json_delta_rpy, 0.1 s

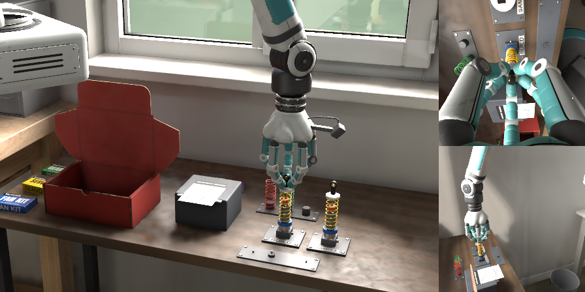R 591 -88 138, 0 0 -100, -91 42 0, 18, tips 0 -17 147, 16 -5 147, 10 14 147, -10 14 146, -16 -5 147. Base. Camera -226 -966 661, 55 75 -36, 81 -59 1

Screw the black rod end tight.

{}
